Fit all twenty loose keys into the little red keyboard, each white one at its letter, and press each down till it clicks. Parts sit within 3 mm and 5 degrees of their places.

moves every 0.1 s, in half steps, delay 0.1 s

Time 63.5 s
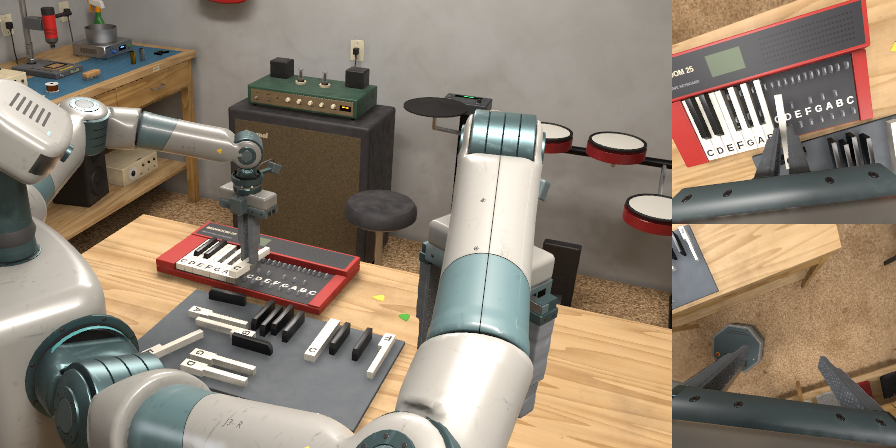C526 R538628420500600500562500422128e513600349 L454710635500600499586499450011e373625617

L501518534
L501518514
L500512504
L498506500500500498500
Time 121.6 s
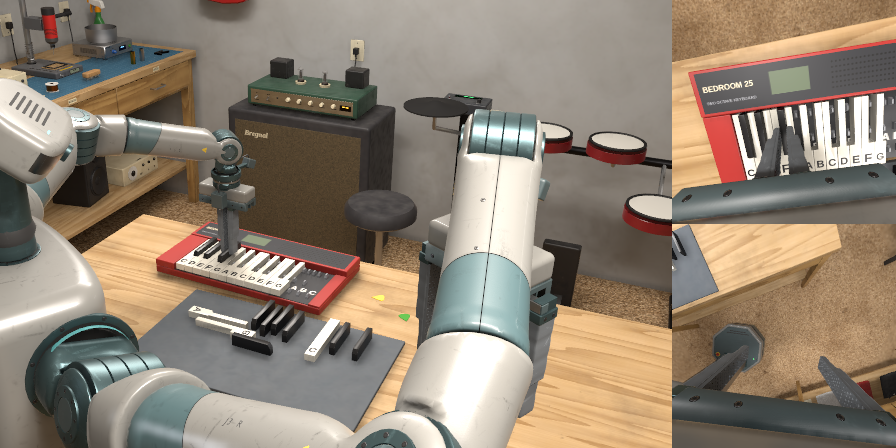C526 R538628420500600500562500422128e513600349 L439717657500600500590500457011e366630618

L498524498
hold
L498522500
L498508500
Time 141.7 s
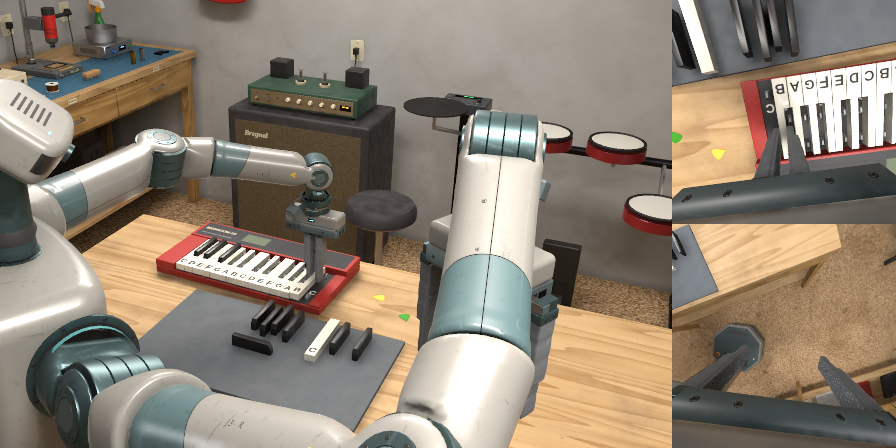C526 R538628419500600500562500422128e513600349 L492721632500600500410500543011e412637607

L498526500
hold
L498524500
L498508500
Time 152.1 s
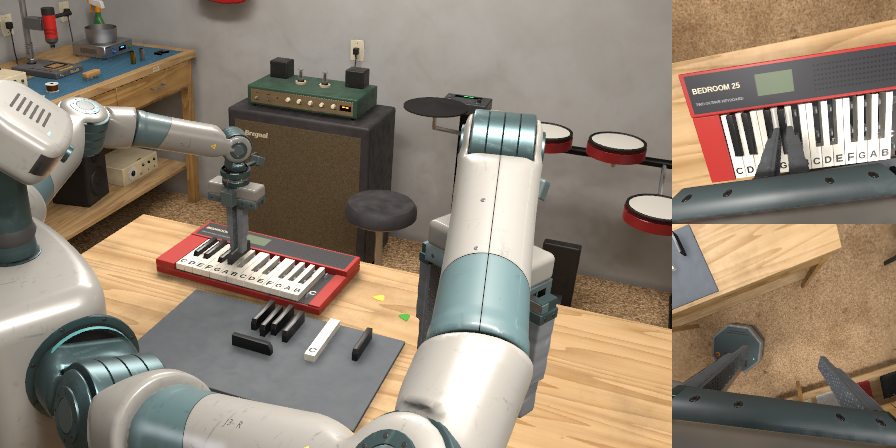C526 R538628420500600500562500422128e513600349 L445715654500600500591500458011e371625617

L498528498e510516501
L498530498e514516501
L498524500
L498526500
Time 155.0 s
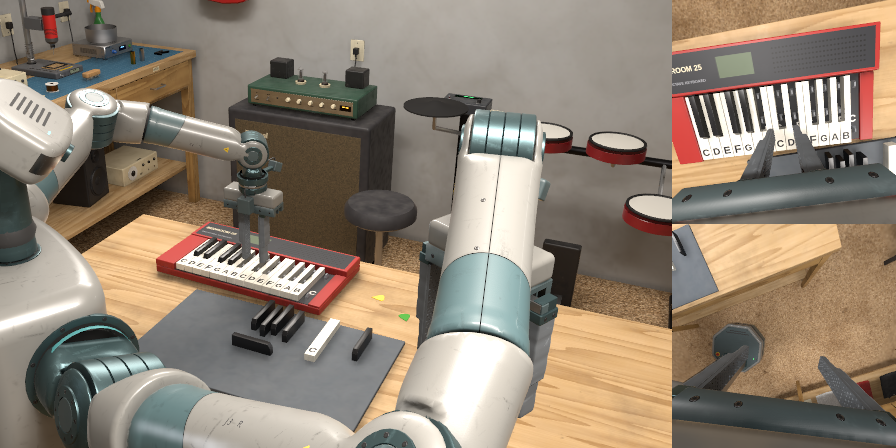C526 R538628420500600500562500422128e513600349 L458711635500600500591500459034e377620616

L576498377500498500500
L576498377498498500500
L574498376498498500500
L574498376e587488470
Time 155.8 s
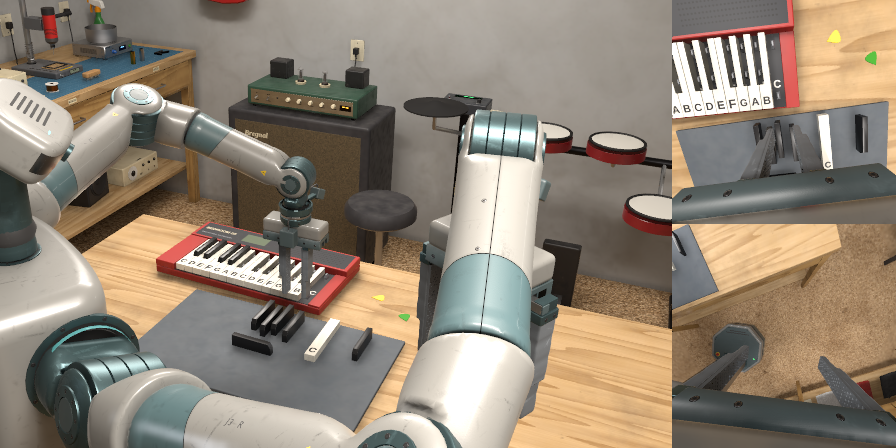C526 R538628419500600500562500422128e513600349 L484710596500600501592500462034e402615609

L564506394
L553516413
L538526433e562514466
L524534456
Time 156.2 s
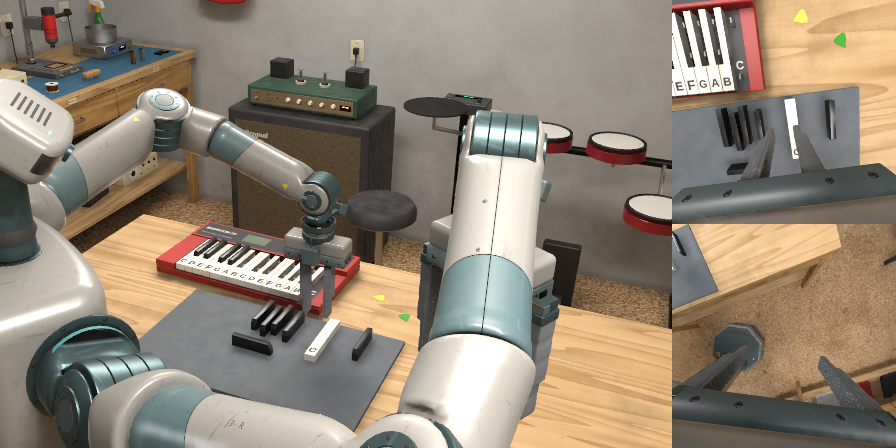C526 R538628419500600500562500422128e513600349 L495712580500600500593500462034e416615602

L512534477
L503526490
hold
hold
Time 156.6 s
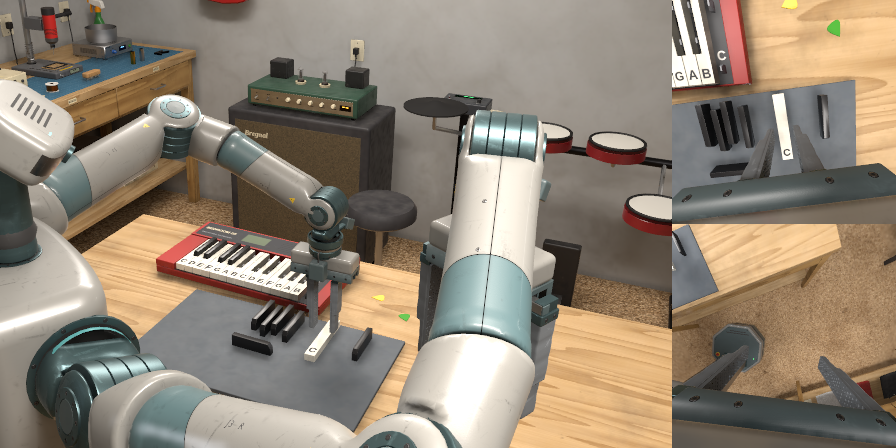C526 R538628419500600500562500422128e513600349 L497717576500600500593500462034e421618599

hold
hold
L496508502
L496518502
L496528502
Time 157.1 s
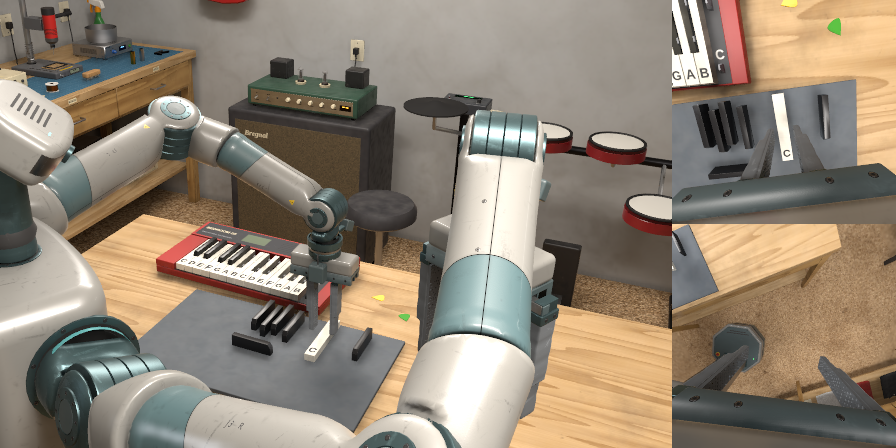C526 R538628419500600500562500422128e513600349 L497718576500600500593500462034e421618599

L496528502
L498524500
L498516500
L498510500
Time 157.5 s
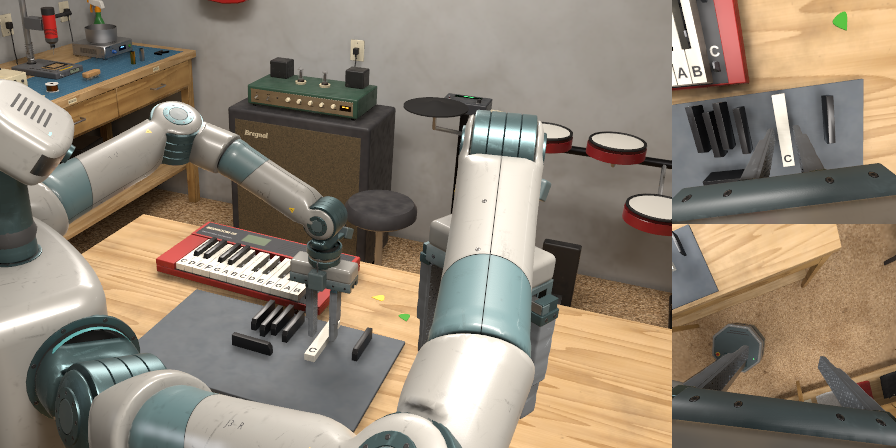C526 R538628420500600500562500422128e513600349 L497723576500600500593500462034e422621600

hold
hold
hold
L498498500500500500466
hold
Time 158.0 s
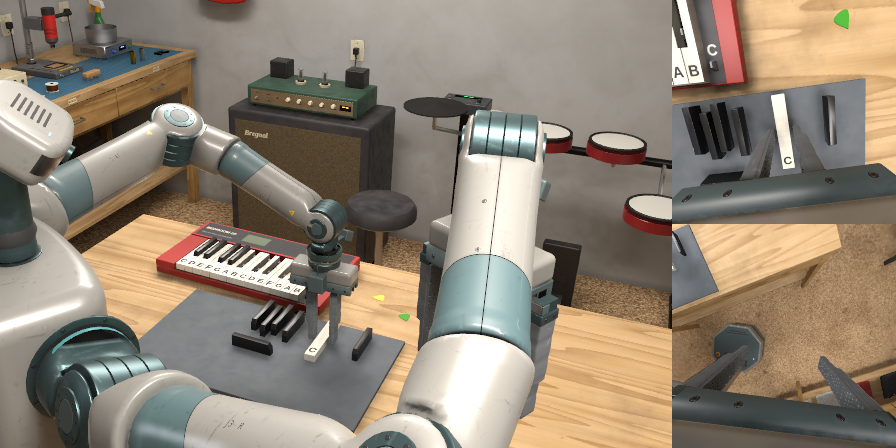C526 R538628419500600500562500422128e513600349 L497724576500600500593500462034e422622600

hold
hold
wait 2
L496466500
L496438504
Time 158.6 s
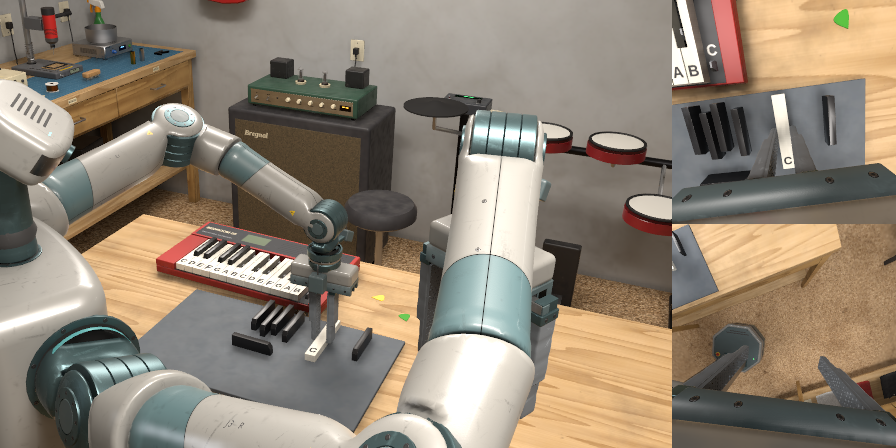C526 R538628419500600500562500422128e513600349 L497724576500600500593500462021e422622599

L497420514
L495426532
L492444564500502500500
L491462596
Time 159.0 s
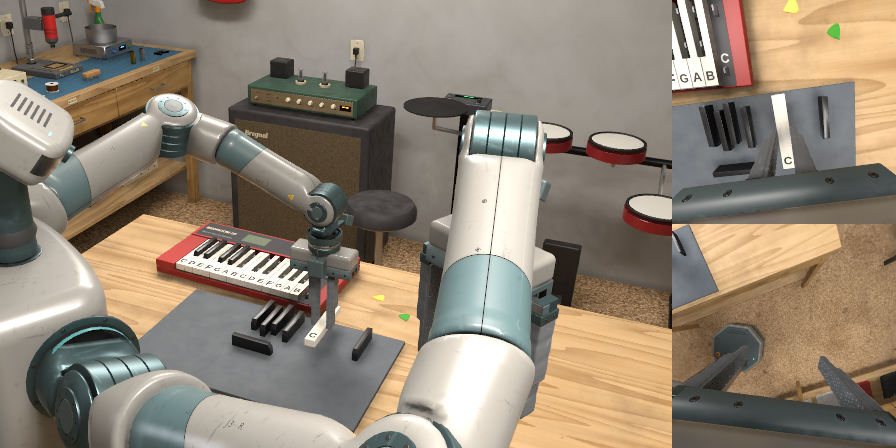C526 R538628419500600500562500422128e513600349 L497714577500600500593500462021e420617600

L490478622500504500500
L489490638500504500500
L488496644500506500500e478520516
L488498646
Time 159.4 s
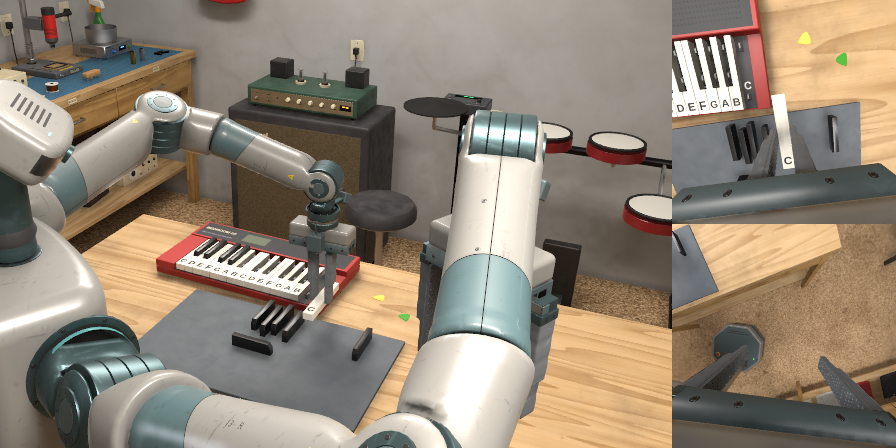C526 R538628420500600500562500422128e513600349 L496709594500600499592500460021e414617603

L489500636502504498500
L489506619
L489512593
L492518568502502500500
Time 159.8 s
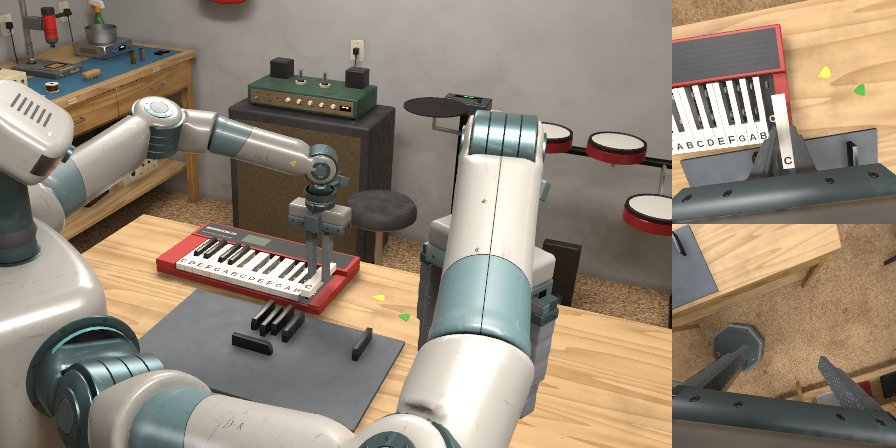C526 R538628419500600500562500422128e513601349 L494710616500600499591500458021e412621605

L494520540
L496518518
L497510506
hold
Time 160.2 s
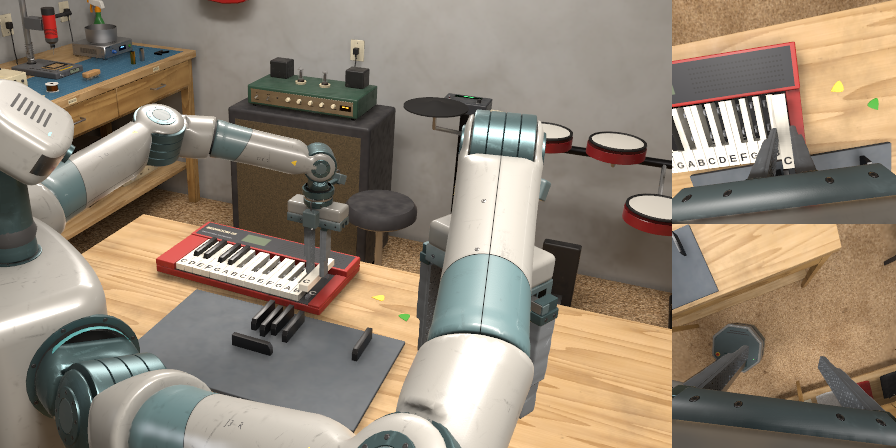C526 R538628420500600500562500422128e513601349 L493713625500600500591500457021e412625606

hold
hold
L498506500
L498512500
L498518500
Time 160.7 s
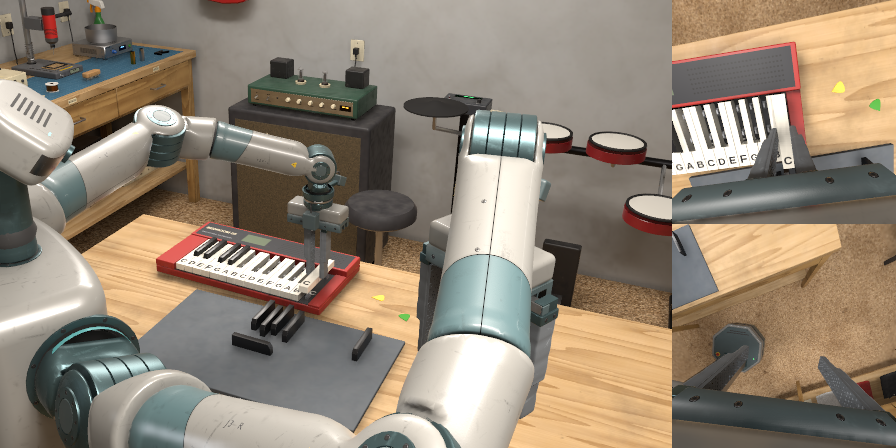C526 R538628419500600500562500422128e513601349 L493713625500600500591500458021e412625606

L498520502
L498518502
L496514502
L496510500
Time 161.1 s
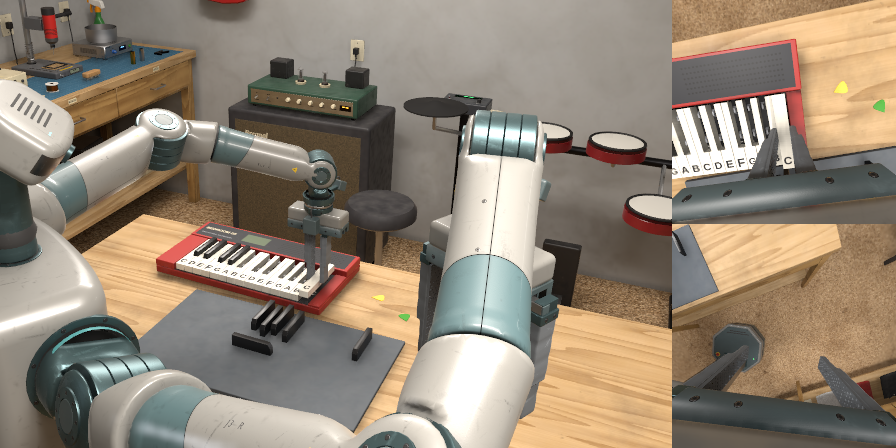C526 R538628419500600500562500422128e513601349 L493717625500600500591500458021e413627606

L496506500
hold
hold
hold
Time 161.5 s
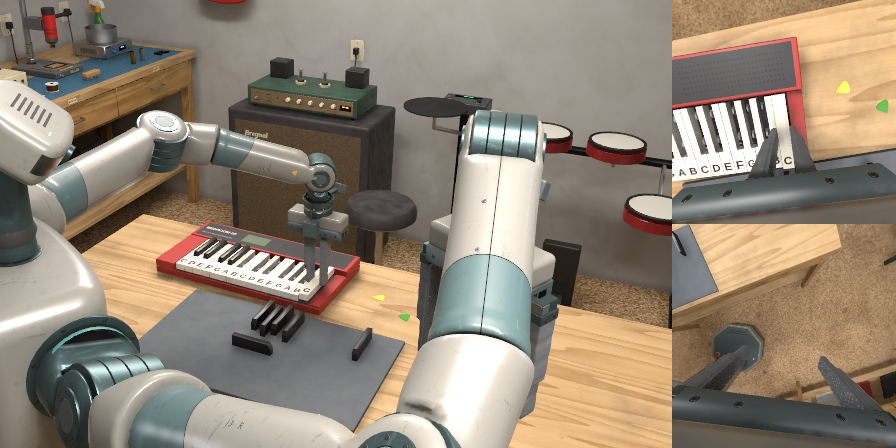C526 R538628419500600500562500422128e513601349 L493718625500600500591500458021e413628606

L498500500500500498510
L498500500500500498505
hold
hold
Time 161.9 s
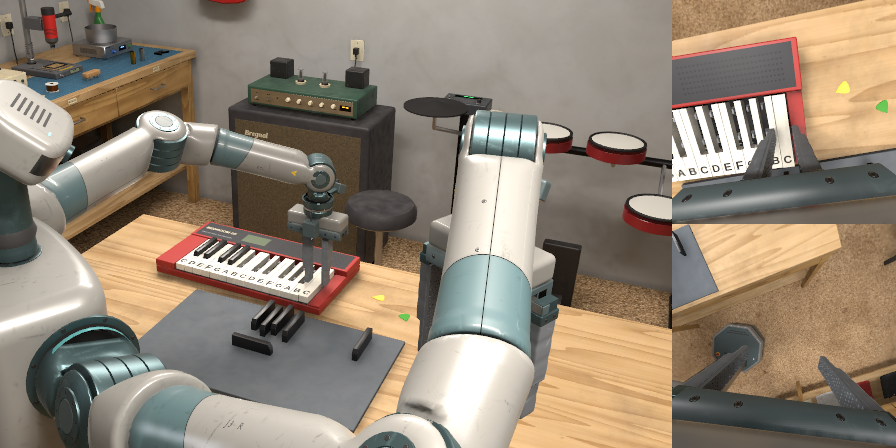C526 R538628419500600500562500422128e513601349 L493718625500600500591500458026e413628606

L498498500
L498492500
L498484500
L496484500500500500500
L496490500
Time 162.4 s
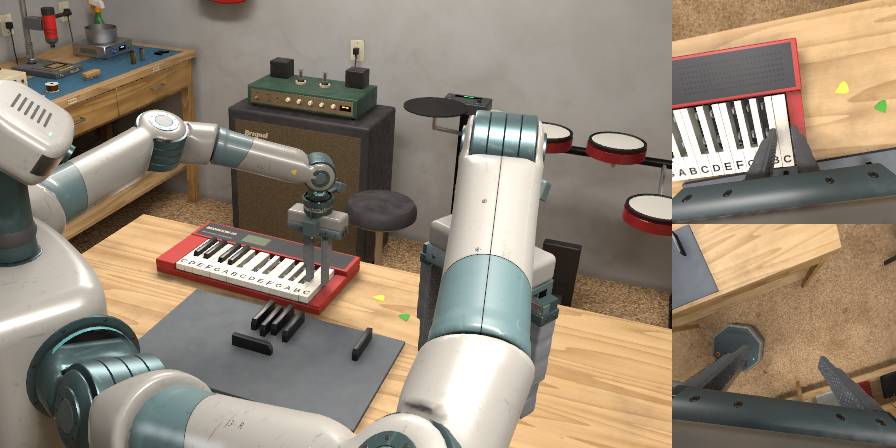C526 R538628420500600500562500422128e513601349 L493717625500600500591500457026e412627606

hold
hold
L498498500500500500474
hold
hold
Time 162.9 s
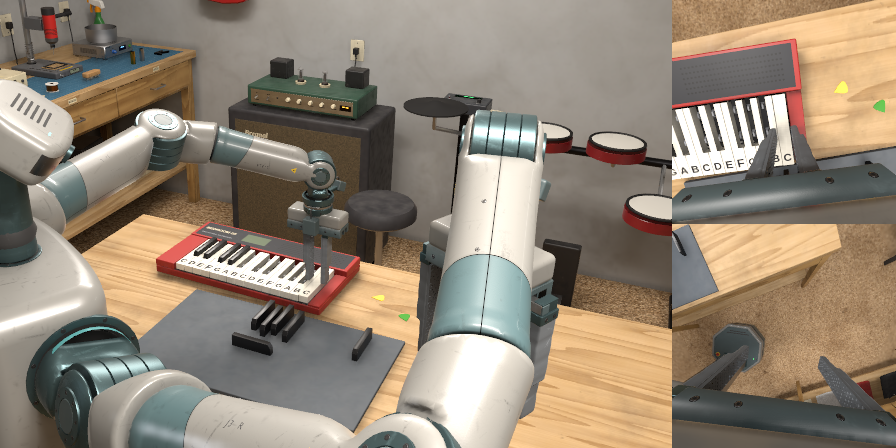C526 R538628419500600500562500422128e513601349 L493717625500600500591500458025e412627606

hold
L496504500
L496516500
L496526500
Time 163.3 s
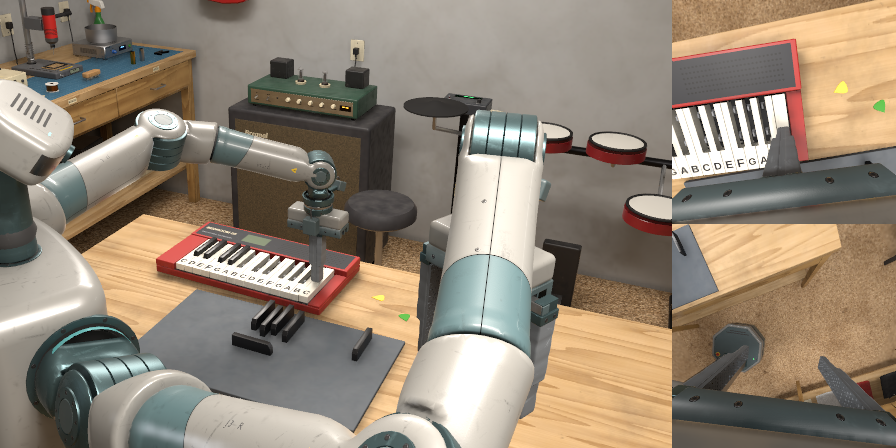C526 R538628419500600500562500422128e513601349 L493717625500600500591500458000e412627606

L498530502
L498528502
hold
hold
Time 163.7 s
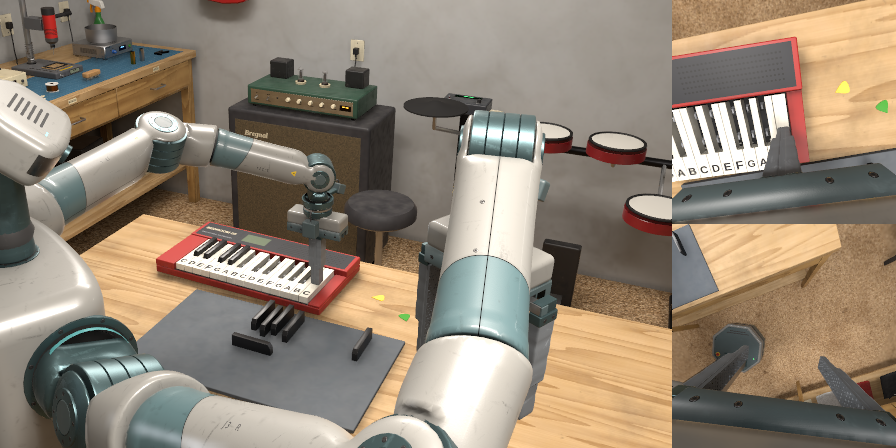C526 R538628419500600500562500422128e513600349 L493718625500600500591500458000e413628606

hold
L498508502
L498490502
L498472502
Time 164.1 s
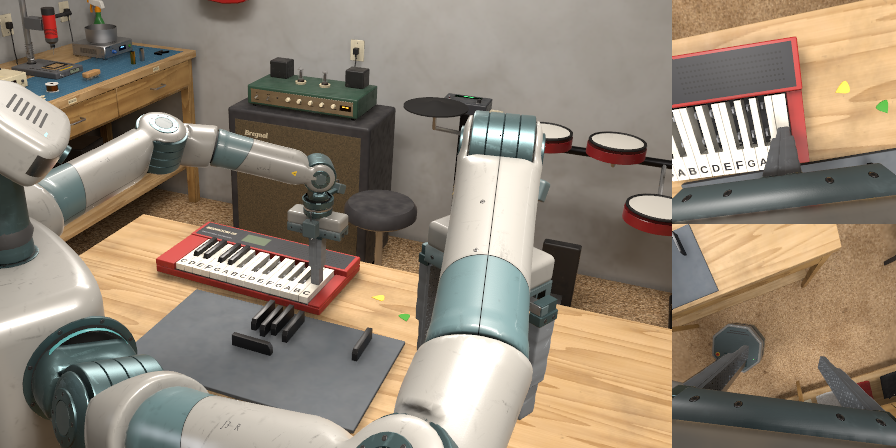C526 R538628419500600500562500422128e513600349 L493718625500600500591500458000e413629606

L498458498500500498524
L501452486
L505460468
L520474442500498500500
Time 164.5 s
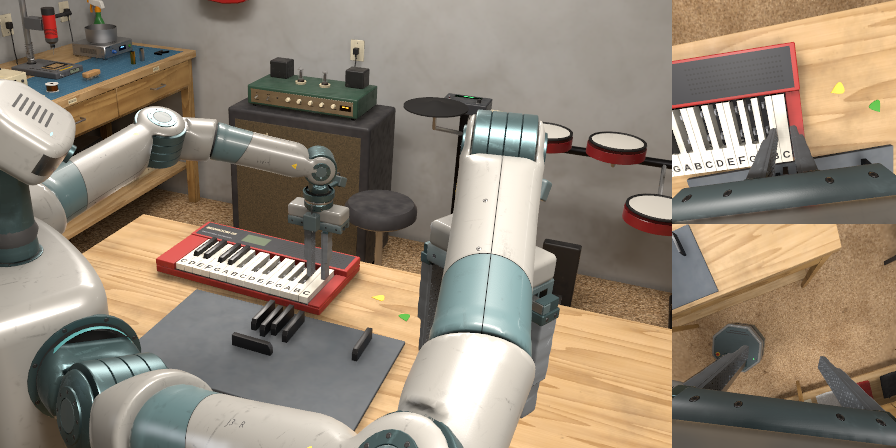C526 R538628420500600500562500422128e513601349 L494713624500600500591500458024e412626606

L534486417
L544492392e549480469
L550494378500498500500e558482463
L551496368
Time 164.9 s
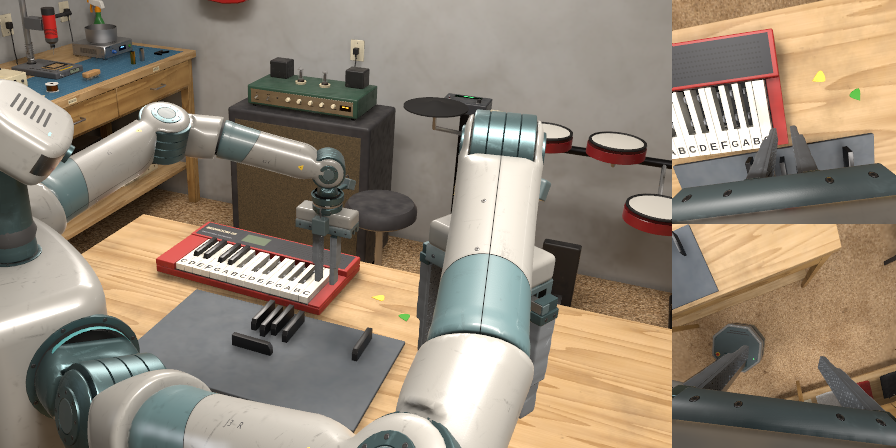C526 R538628420500600500562500422128e513600349 L499711611500600500591500458024e416623604

L551498366500496500500
L553498366
L552498370498496500500
L550502378
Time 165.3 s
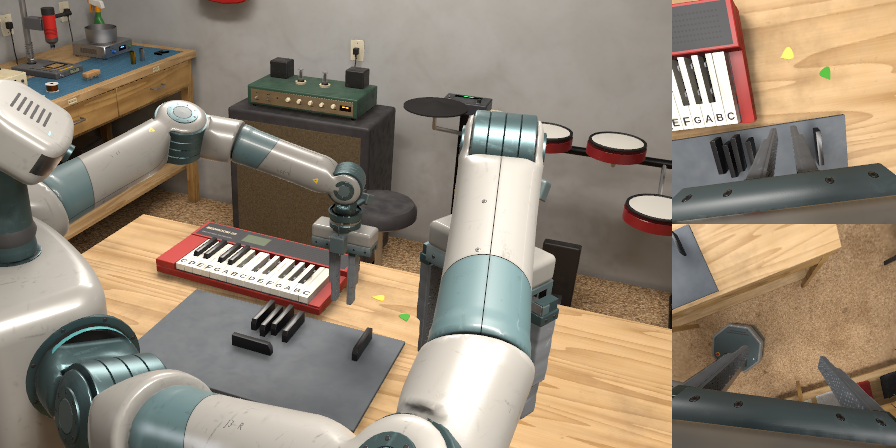C526 R538628419500600500562500422128e513600349 L508711590500600501592500460024e425620597

L542506392
L532514417
L522520440
L511522467
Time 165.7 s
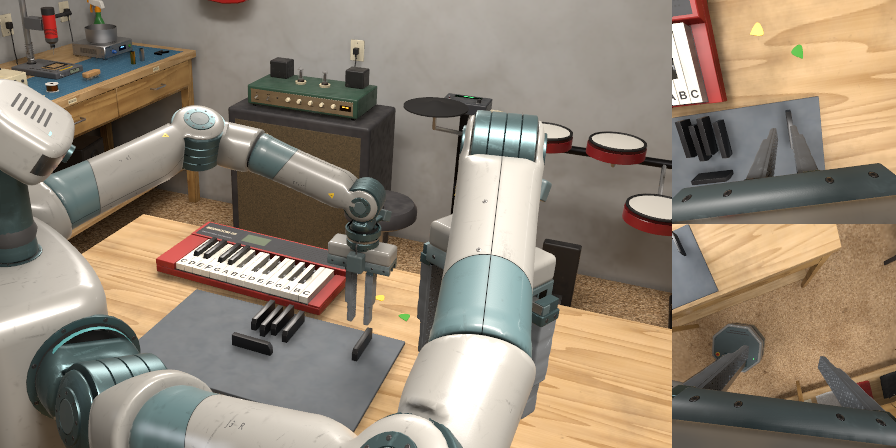C526 R538628419500600500562500422128e513600349 L516712574500600500592500461024e434620590

L504520484
L498514496
hold
hold
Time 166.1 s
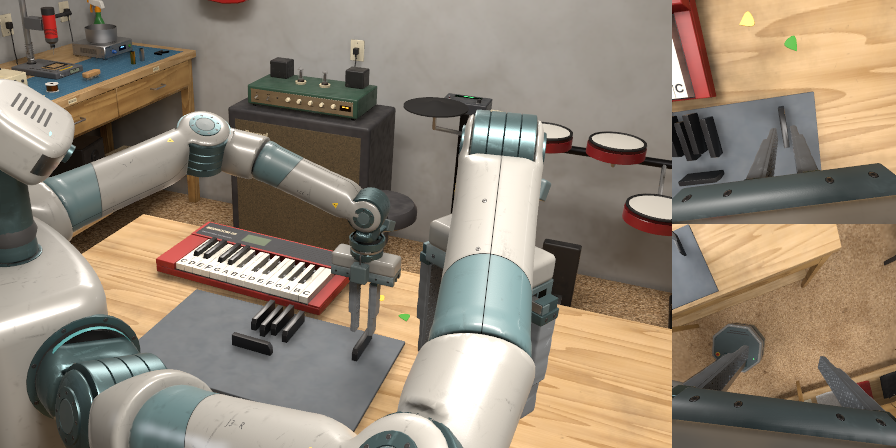C526 R538628420500600500562500422128e513600349 L517715571500600500592500461024e437622588

L498498500
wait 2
L496508500
L496518498
L496528498
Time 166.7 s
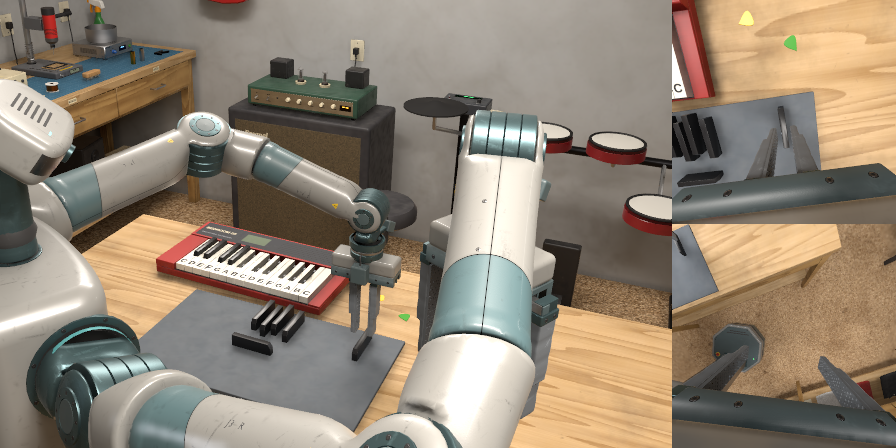C526 R538628419500600500562500422128e513600349 L517716571500600500592500461024e437622588

L496530498
L498526500
L498518500
hold
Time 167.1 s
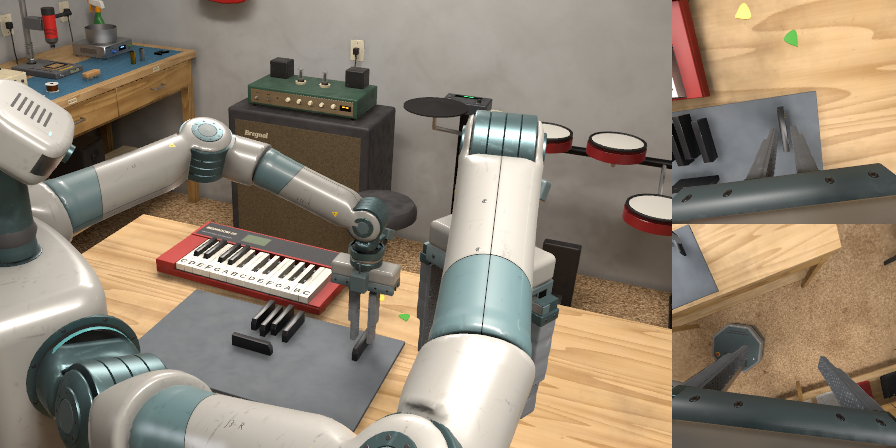C526 R538628419500600500562500422128e513600349 L517720571500600500592500461024e438625588

L496504500
hold
L496500500500500500476
hold
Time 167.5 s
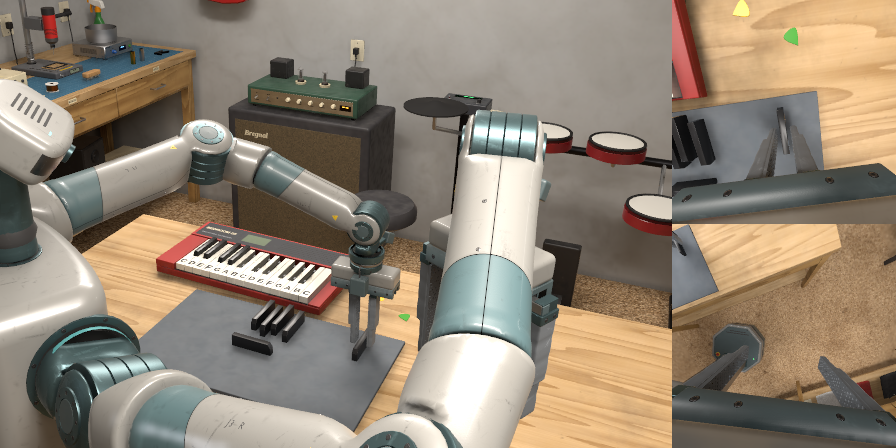C526 R538628419500600500562500422128e513600349 L517722571500600500592500461024e438626588

hold
hold
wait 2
L498466500
L496436502
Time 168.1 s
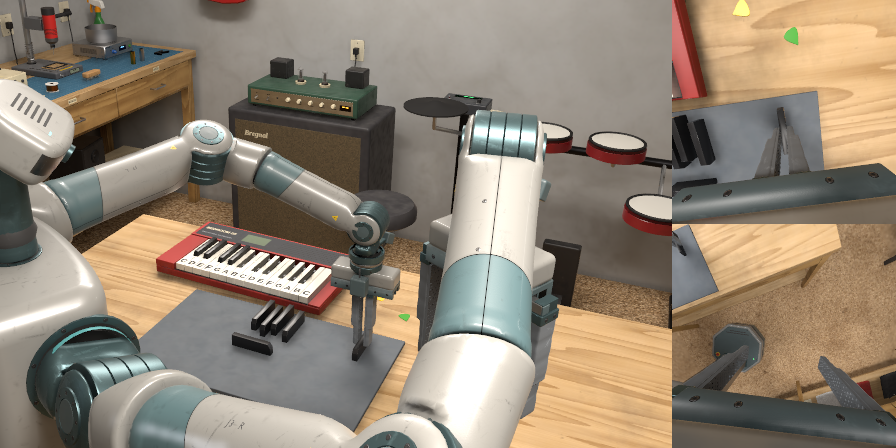C526 R538628419500600500562500422128e513600349 L517722571500600500592500461011e438626588

L489418511e485450505
L478424524
L457442550
L441460573
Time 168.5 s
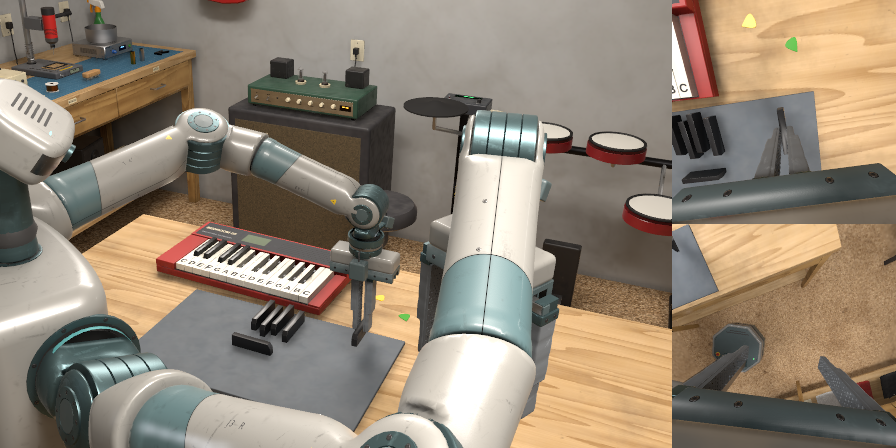C526 R538628419500600500562500422128e513600349 L516712572500600500592500461011e436619589

L425476593500500500500
L414488604
L409494610500502500500
L409496612
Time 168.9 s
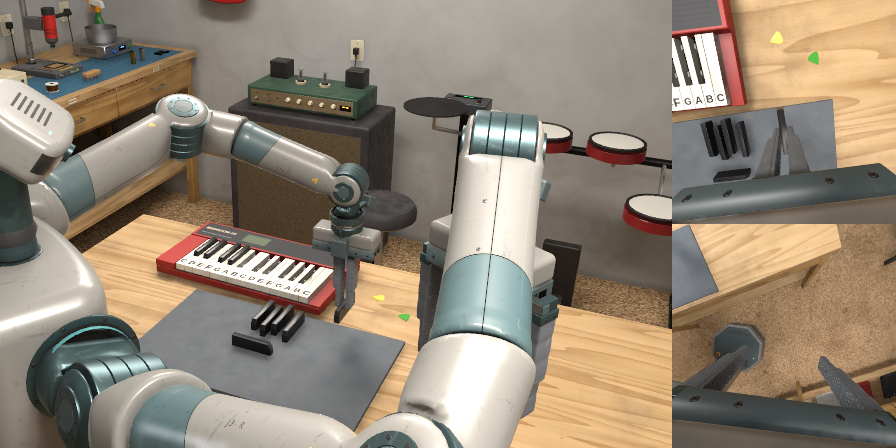C526 R538628420500600500562500422128e513600349 L506707584500600500592500461011e424616597

L409498612
L409498612e413502546
L407500612500502500500e412502542
L407498612
